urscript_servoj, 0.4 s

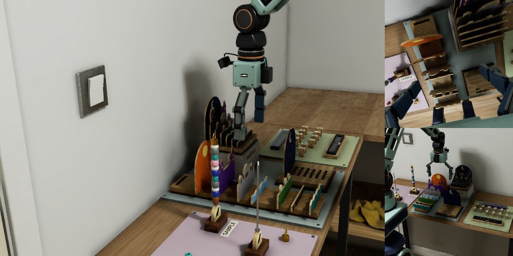R joints 6 32 -3 100 2 48 -13, 532 -67 162, 1 0 -100, 6 -100 0, 138. Torso joints 397. Camera 89 1000 561, 47 -82 -32, -87 -49 -3
servoj([0.0967, 0.5613, -0.0500, 1.7414, 0.0421, 0.8294, -0.2271])
rq_move(0)
set_torso([0.397])

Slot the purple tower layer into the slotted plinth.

servoj([-0.0049, 0.6793, -0.0386, 1.6514, 0.0388, 0.8007, -0.1118])
